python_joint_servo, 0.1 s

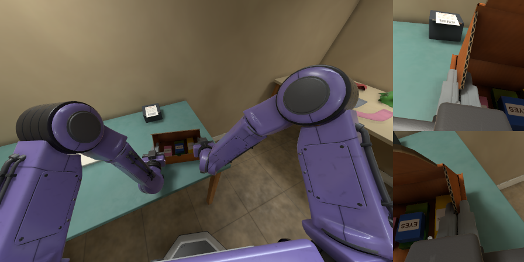R joints 133 0 29 122 -132 -67 169, 551 -80 120, 88 5 -47, 5 -100 0, 6. L joints 122 -6 16 121 -12 97 -41, 558 147 99, 98 4 -19, 4 -100 -1, 6. Torso joints 682. Base. Camera 131 -10 638, 68 -8 -73, -12 -99 0
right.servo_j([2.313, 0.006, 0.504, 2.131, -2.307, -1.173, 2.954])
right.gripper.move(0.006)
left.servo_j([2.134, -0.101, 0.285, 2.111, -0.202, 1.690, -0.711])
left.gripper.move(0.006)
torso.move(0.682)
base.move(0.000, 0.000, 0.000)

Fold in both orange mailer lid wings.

right.servo_j([2.303, 0.005, 0.504, 2.124, -2.308, -1.186, 2.958])
right.gripper.move(0.000)
left.servo_j([2.133, -0.102, 0.286, 2.109, -0.201, 1.689, -0.713])
left.gripper.move(0.000)
